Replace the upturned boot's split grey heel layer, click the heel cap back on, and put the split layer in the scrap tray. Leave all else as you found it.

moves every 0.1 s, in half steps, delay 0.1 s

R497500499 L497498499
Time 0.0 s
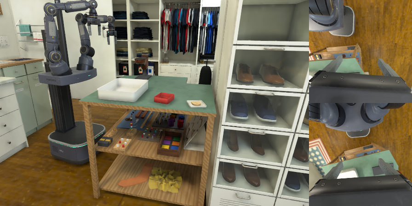C520 R370508687500600500539500592110e302463650 L388531772500600500539500592110e310472784

B500501499
B499504497
R499498498 B499509493
B498514489
B498519486
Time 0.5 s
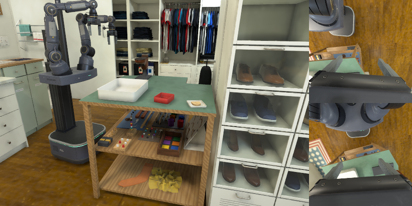C520 R370508689500600500540500591110e302463653 L389531773500600500540500591110e312472787

L500500500 B497523483
B497528479
B496532475
B496536472
B495540469
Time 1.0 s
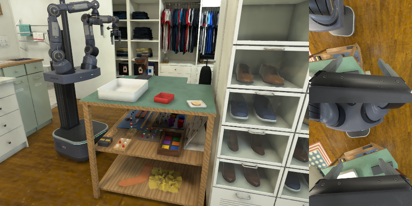C520 R372508696500600500547500588110e302463664 L397531779500600500547500588110e320472796

B495545466
B495549463
B495552461
B494556457
B494559455
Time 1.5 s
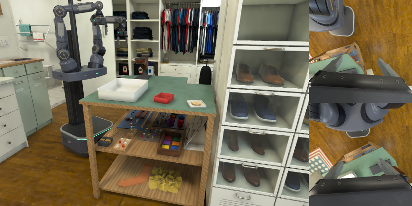C520 R378508710500600500558500582110e303463685 L413531788500600500558500582110e338472815

B494562453
B494566450
B494568448
B494569447
B493571446
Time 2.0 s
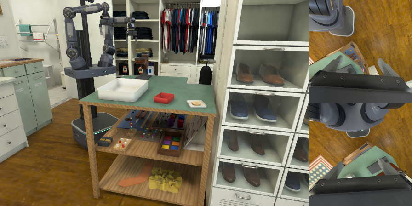C520 R388508727500600500571500570110e310463715 L437531798500600500571500570110e367472837

B493573444
B493576442
B494578440
B493578441
B493580440
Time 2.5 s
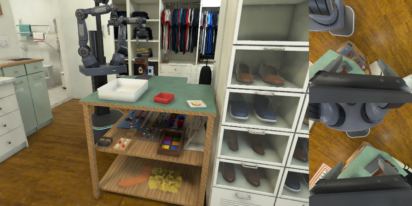C520 R403508744500600500584500554110e325463748 L466531803500600500584500554110e405471855

B493581439
B494578440
B494581438
L500500500 B493579440
B493578441
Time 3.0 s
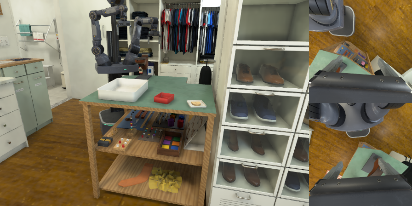C520 R423508758500600500594500535110e347463779 L497531802500600500594500535110e449472866

B493576441
B494576442
B494577442
B494574444
B493570446
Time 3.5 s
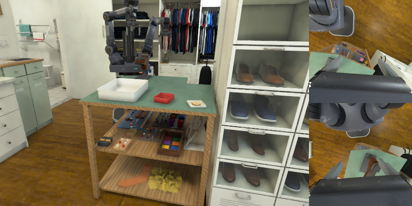C520 R445508767500600500599500515110e375463804 L526531796500600500599500515110e493472868

B493569447
B494567449
B494562453
B494559455
B494558456
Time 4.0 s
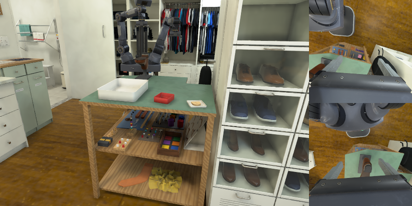C520 R465508771500600500600500497110e403463820 L550531784500600500600500497110e531472862

B495555458
B495550462
B495546464
B495543467
B496538471
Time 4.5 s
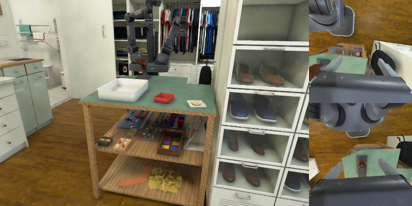C520 R480508772500600500598500482110e427463829 L567531773500600500598500482110e559472852

B496534475
B496530477
B497525481
B498520484
B498516488
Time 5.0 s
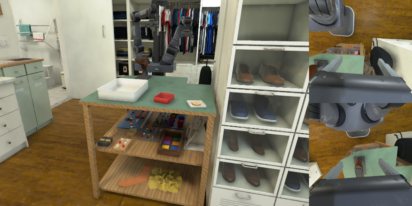C520 R490508771500600500597500474110e443463833 L576531765500600500597500474110e576472844

B498512491
B499507495
hold
hold
hold
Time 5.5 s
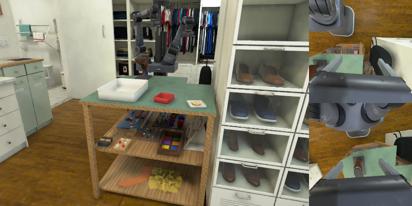C520 R492508771500600500596500472110e448463834 L578531763500600500596500472110e581472841

hold
hold
hold
hold
L490496492498500501500
L479494480494500502500
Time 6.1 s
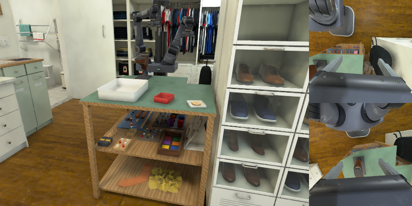C520 R492508771500600500596500472110e448463834 L578531763500600500596500472110e581472841

L462490458489500502500
L447488442485500503500
L435486428482500505500
L433484425480500506500
L431482421480500506500
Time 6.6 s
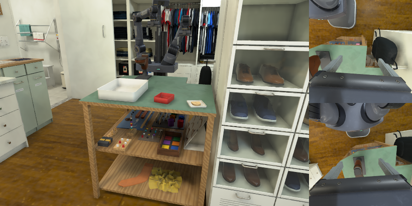C520 R492508771500600500596500472110e448463834 L566529749497599489596500472110e581470834

L432482423480500506500
L434482426480500506500
L442484435482500505500
L455488451486500504500
L472492468491500504500
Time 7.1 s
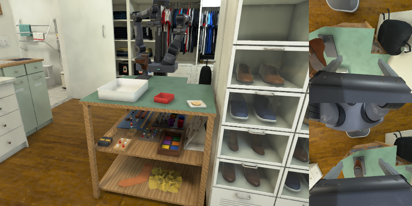C520 R492508771500600500596500472110e448463834 L550525730492596473596500472110e580468821

L487496487
hold
hold
L499498503
hold
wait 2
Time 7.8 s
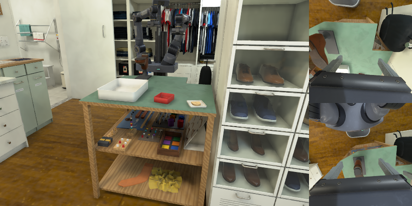C520 R492508771500600500596500472110e448463834 L548524727491595471596501472110e579467818

hold
L499496506
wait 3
R492506491500500500460 L492498491497498499500
R483516475 L483496478496498501500
R470532448500498500500 L466492453493494500500
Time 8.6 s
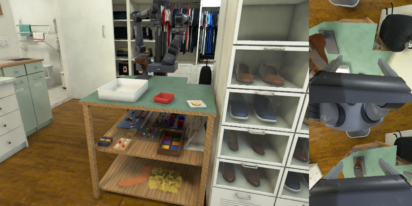C520 R492509770500600500596500472110e448463834 L547524727491595470596500473110e579467818

R462546432 L454490435491492501500
R455560422500498500500 L447488425489490502500
R454566420500496500500 L449488428489492502500
R456568424 L462490446489494502500
R458570427497496499500 L475494466494496502500
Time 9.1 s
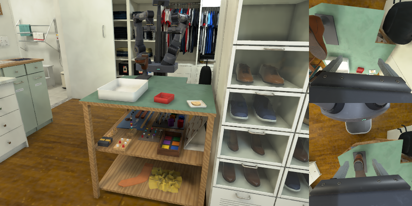C520 R482521753500600501597500474070e450465824 L537522711492593463598500479110e574467804

R460576433 L488496486
R465576441 L497496495498498501500
R477562462
R489544483
R496522498
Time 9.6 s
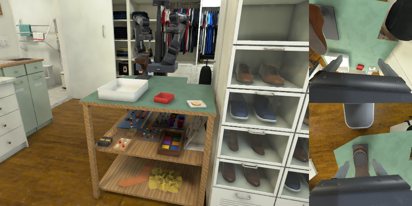C520 R473540736500600500597500476070e451470811 L533521706492591460598500481110e573467800

hold
R498500501500500500500
hold
R499498503
hold
